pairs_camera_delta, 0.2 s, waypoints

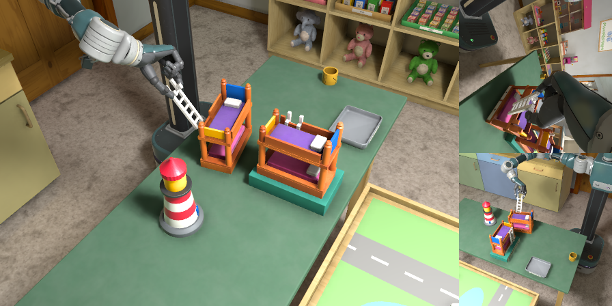R -133 -161 1063, 54 71 45, 33 -67 66, 22, tips 15 20 124, 15 71 125, 7 44 71, -10 40 64, -21 39 58. Base. Camera 832, -3 -71 -70

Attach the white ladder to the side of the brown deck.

position x=+29 y=-2 z=-16 rotation rx=-0.2 ry=+0.0 rz=+0.0 grip=-3 thumb thumb_x=+0 thumb_y=+2 thumb_z=+0 index index_x=+0 index_y=-2 index_z=+0 middle middle_x=+0 middle_y=+0 middle_z=+0 ring ring_x=+0 ring_y=+0 ring_z=+0 little little_x=+0 little_y=+0 little_z=+0 | base forward=+0 left=+0 turn_left=+0.0
